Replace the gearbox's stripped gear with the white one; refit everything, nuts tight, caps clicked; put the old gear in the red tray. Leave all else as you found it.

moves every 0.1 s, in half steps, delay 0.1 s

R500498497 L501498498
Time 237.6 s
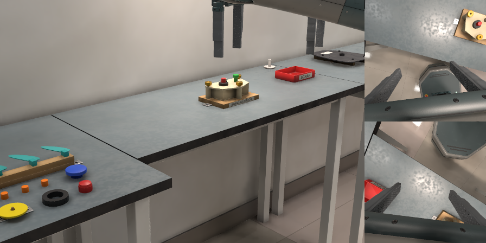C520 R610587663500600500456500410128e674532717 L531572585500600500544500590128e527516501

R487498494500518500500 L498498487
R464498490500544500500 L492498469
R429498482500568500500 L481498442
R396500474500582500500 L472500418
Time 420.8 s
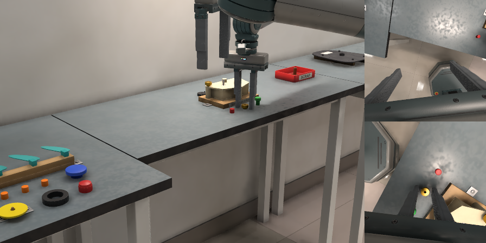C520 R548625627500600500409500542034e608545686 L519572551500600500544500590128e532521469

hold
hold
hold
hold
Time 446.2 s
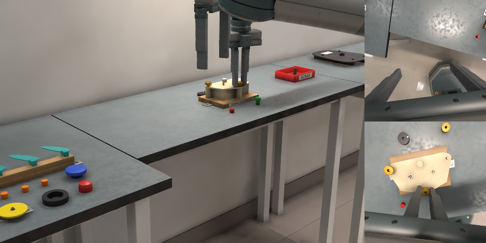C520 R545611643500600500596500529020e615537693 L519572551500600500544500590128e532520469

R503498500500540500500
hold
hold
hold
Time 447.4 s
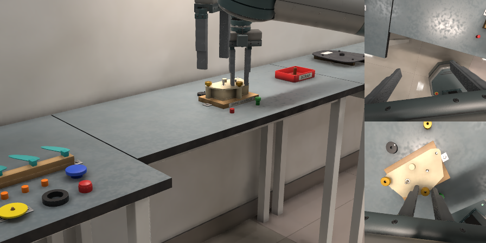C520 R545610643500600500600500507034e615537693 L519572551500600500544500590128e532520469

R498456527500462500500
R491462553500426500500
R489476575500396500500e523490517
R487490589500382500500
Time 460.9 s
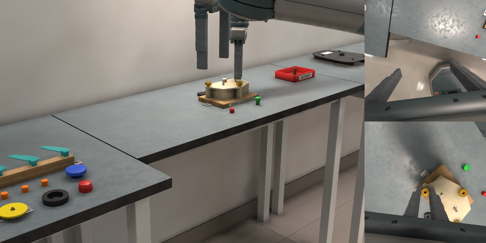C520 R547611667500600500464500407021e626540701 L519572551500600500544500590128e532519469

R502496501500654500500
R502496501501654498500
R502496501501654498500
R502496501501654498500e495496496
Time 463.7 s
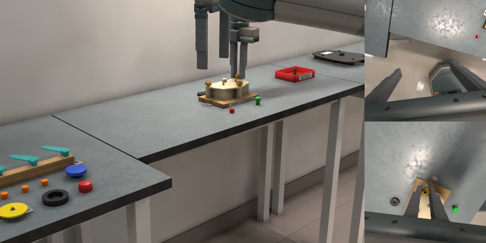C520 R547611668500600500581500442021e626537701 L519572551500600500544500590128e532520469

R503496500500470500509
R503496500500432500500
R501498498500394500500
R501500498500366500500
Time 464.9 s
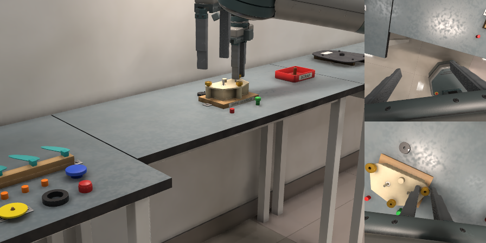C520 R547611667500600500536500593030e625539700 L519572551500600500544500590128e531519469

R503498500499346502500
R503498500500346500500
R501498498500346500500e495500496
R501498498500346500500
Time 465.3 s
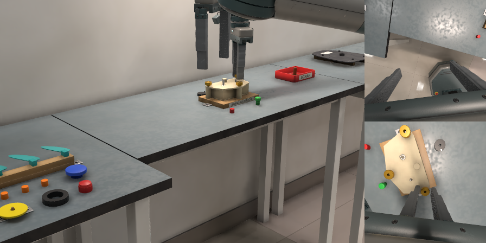C520 R547611668500600500455500589030e626540701 L519572551500600500544500590128e531519469

R503498500500346500500
R503496500500346500500
R502496501500346500500
R500498500500346500500
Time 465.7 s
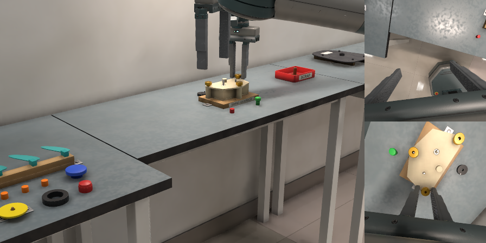C520 R547611668500600500403500526030e626540701 L519572551500600500544500590128e532519469

R501498498500346500500
R503500500500346500500
R503498500500354500500e495498496 Le500502503
R503498500500392500500
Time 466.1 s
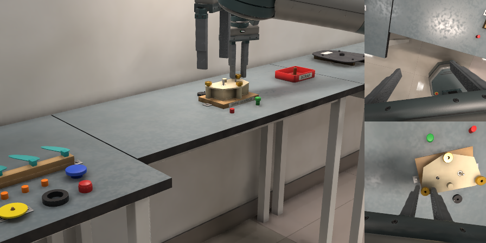C520 R547611668500600500416500446030e626540701 L519572551500600500544500590128e532519469

hold
R501496498500474500500
hold
hold
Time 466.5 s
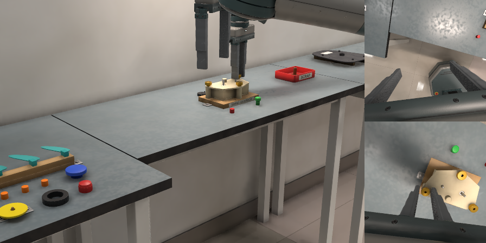C520 R547611668500600500441500419030e626539701 L519572551500600500544500590128e532519469

hold
R503498500500512500470
R503498500500530500500
R503498500500568500500
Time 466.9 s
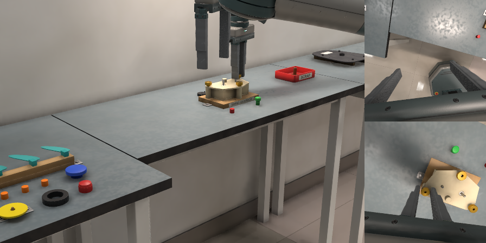C520 R547611667500600500437500422021e626539701 L519572551500600500544500590128e532519469

R503498500500606500500
R503498500500634500500
R503498500500648500500
R503498500500652500500e497496497
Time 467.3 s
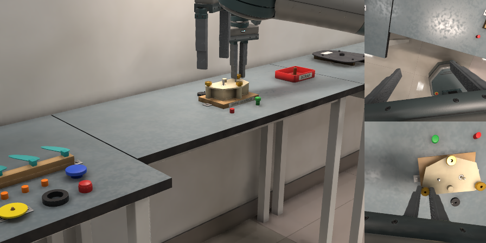C520 R547611667500600500403500474021e626540701 L519572551500600500544500590128e532519469

R503498500500654500500
R503498500500654500500
R503498500500654500500
R503498500500654500500
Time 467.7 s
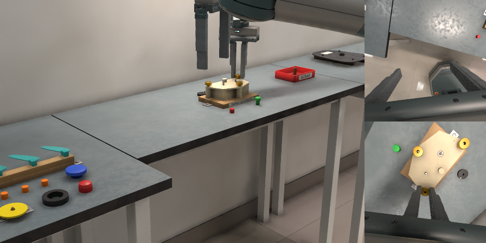C520 R547611667500600500416500554021e626539701 L519572551500600500544500590128e532520469

R503498500500654500500
R503498500500654500500
R503498500500654500500e497494497
R503498500500654500500
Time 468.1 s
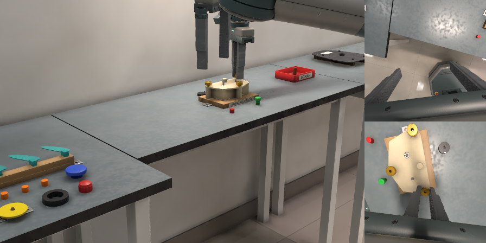C520 R547611668500600500484500599021e626539701 L519572551500600500544500590128e532520469

R503498500500654500500
R503498500500654500500
R503498500500654500500
R503498500500654500500
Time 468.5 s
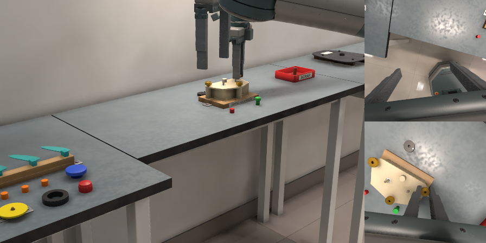C520 R547611668500600500554500584021e626538701 L519572551500600500544500590128e532520469

R503498500500656500500
R503498500500656500500
R503498500500654500500e494496498
R503498500500654500500 Le496502505
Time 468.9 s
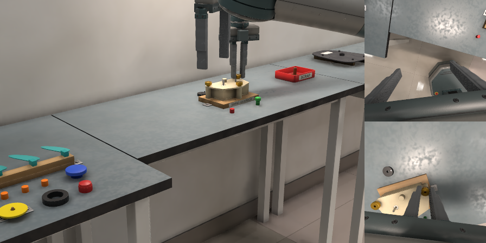C520 R547611668500600500600500506021e626538701 L519572551500600500544500590128e532520469

R503498500500646500500
R503498500500608500500
R503498500500564500500
hold
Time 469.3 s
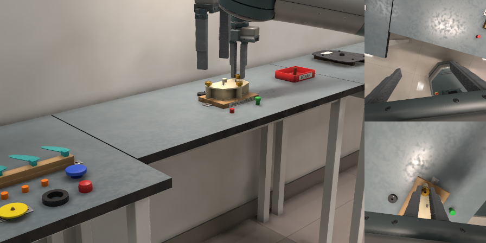C520 R547611668500600500583500445021e625538701 L519572551500600500544500590128e532520469

hold
hold
hold
R503498500500488500510
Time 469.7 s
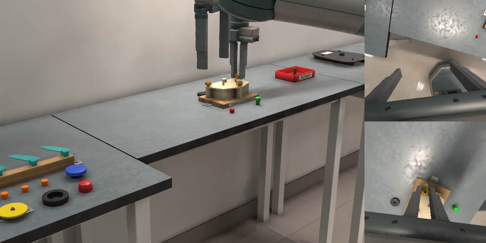C520 R547611668500600500581500441021e625538701 L519572551500600500544500590128e532520469

R503498500500470500509e498498499
R503498500500430500500
R501498498500394500500
R501498498500366500500
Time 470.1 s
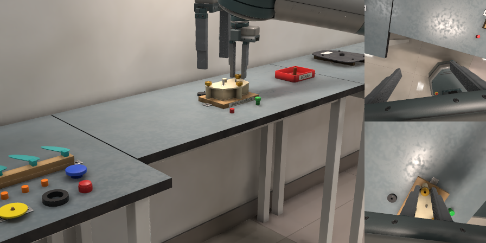C520 R547611668500600500594500467030e626538701 L519572551500600500544500590128e532519469

R501498498500352500500
R503498500500348500500
R503498500500346500500e498502499
R502498501500346500500
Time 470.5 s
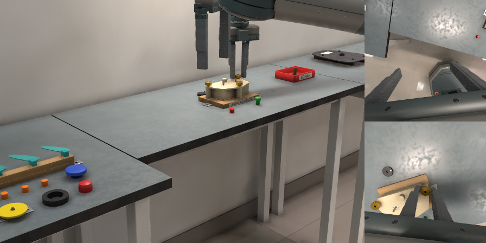C520 R547611668500600500589500545030e625539701 L519572551500600500544500590128e532519469

R502498501500346500500
R500498500500346500500
R501498498500346500500
R501498498499346502500
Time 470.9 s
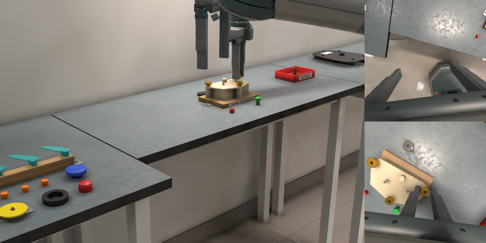C520 R547611668500600500526500597030e625539700 L519572551500600500544500590128e532519469

R503498500499346502500e498500499
R503498500500346500500
R503498500500346500500
R501498498500346500500
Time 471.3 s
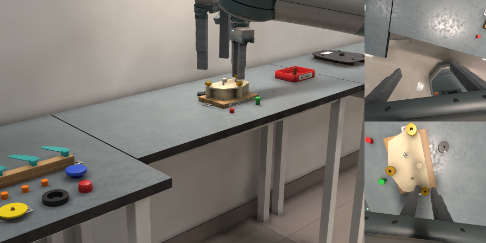C520 R547611668500600500446500584030e626539701 L519572551500600500544500590128e532520469

R501498498500346500500
R502498501500346500500
R502498501500346500500
R503498500500346500500e493500496
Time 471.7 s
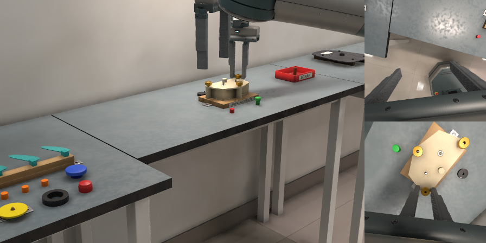C520 R547611668500600500401500516030e626540701 L519572551500600500544500590128e532520469

R503498500500346500500
R503498500500346500500
R503500500500354500500
R501498498500392500500
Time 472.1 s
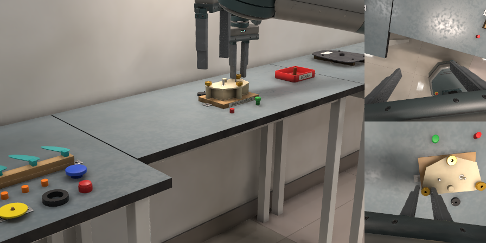C520 R547611668500600500421500438030e626540701 L519572551500600500544500590128e531519469

R501498498500436500500
hold
hold
hold
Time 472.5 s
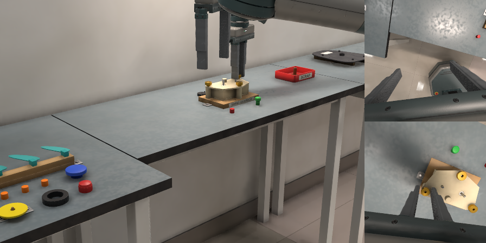C520 R547611668500600500441500419030e626540701 L519572551500600500544500590128e531519469

hold
R503498500500514500470
R503498500500530500500
R502498501500566500500
R502498501500598500500
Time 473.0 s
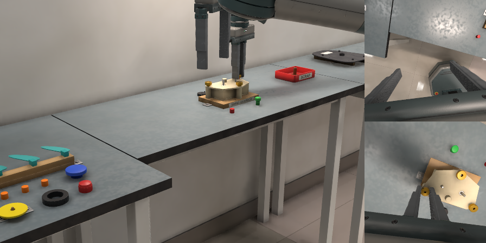C520 R547611667500600500435500424021e626540701 L519572551500600500544500590128e531519469

R502498501500624500500
R502498501500636500500
R502498501500640500500
R503498500500640500500e494498498
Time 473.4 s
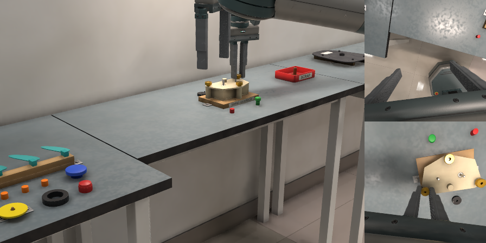C520 R547611667500600500402500479021e626541701 L519572551500600500544500590128e531519469

R503498500500640500500
R503498500500642500500
R503498500500642500500
R503498500500642500500
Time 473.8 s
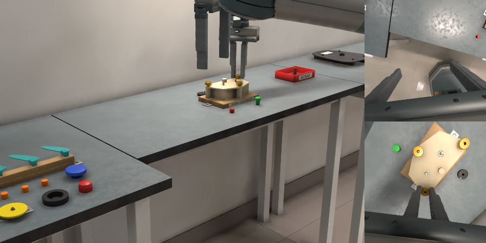C520 R547611667500600500415500552021e626540701 L519572551500600500544500590128e531519469

R503498500500642500500
R503498500500642500500e494498498
R503498500500642500500
R503498500500640500500
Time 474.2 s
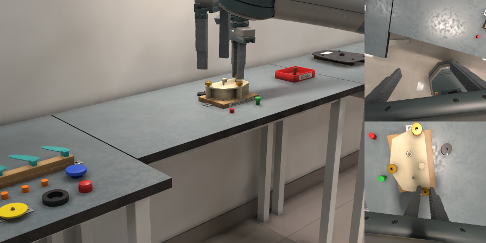C520 R547611668500600500475500597021e626540701 L519572551500600500544500590128e531519469

R503498500500640500500
R503498500500640500500
R503498500500642500500e496500499
R503498500500642500500
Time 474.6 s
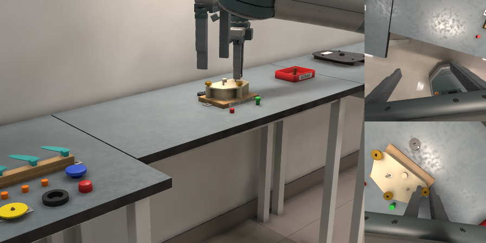C520 R547611668500600500549500587021e625540701 L519572551500600500544500590128e531519469

R503498500500642500500
R503498500500634500500
R503498500500600500500
R503498500500560500500
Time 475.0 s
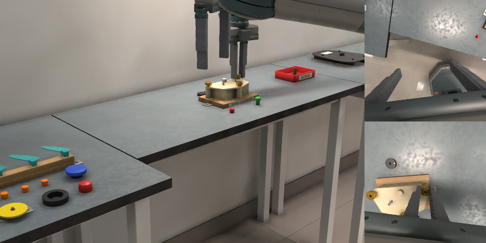C520 R547611668500600500595500531021e625540701 L519572551500600500544500590128e531519469

hold
hold
hold
hold
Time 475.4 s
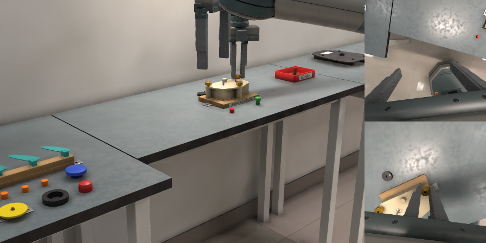C520 R547611668500600500599500513020e625540701 L519572551500600500544500590128e531519469

R503498500500532500500
R503498500500560500500e496498499
R503498500500560500500
R503498500500542500500
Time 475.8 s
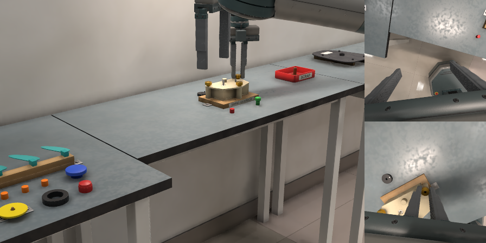C520 R547611667500600500600500497020e626540701 L519572551500600500544500590128e531519469

hold
hold
hold
hold
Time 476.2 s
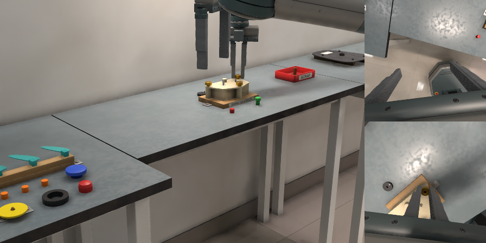C520 R547611667500600500599500485020e626540701 L519572551500600500544500590128e531519469

R503498500500504500514
hold
hold
hold
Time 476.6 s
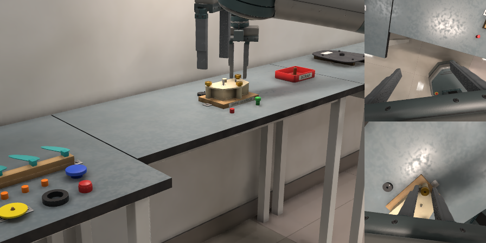C520 R547611668500600500599500484034e626540701 L519572551500600500544500590128e531519469

R502494501
R502478501
R503460497500492500500
R511454478500454500500
R521460454500410500500
